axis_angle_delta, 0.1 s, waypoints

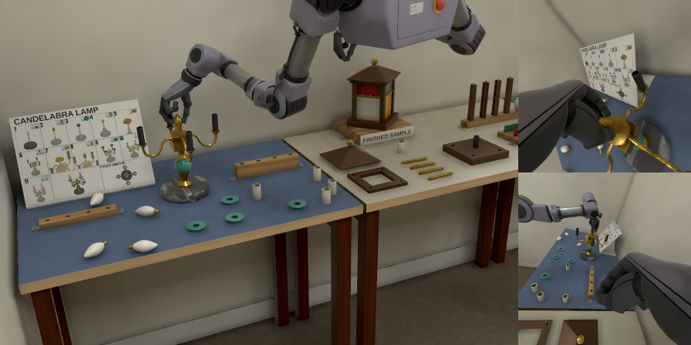R 395 -256 376, -21 25 -94, 66 75 5, 0, tips 15 41 124, 21 51 125, 5 49 125, -12 41 60, -27 39 55. L 592 302 255, -1 0 -100, -74 -67 0, 20, tips 16 -29 124, 22 -64 125, 5 -64 125, -11 -41 59, -27 -38 54. Base. Camera -943 1234 831, 71 -58 -40, -65 -76 -5

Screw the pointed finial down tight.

right position: 0.0 0.0 -0.1; rotation: -0.59 -0.30 -0.75 0.6; thumb: 0.0 0.4 -0.2; index: 0.0 -0.2 -0.1; middle: 0.0 0.0 -0.1; ring: 0.0 0.0 0.0; little: 0.0 0.0 0.0
left position: -0.1 0.1 0.0; rotation: -0.01 -0.01 -1.00 26.5; gripper: 0.5; thumb: 0.1 -1.9 -0.6; index: -0.1 0.7 -0.2; middle: 0.0 0.8 -0.3; ring: 0.0 -0.1 -0.3; little: 0.0 -0.1 -0.2
base: 0.0 0.0 0.0
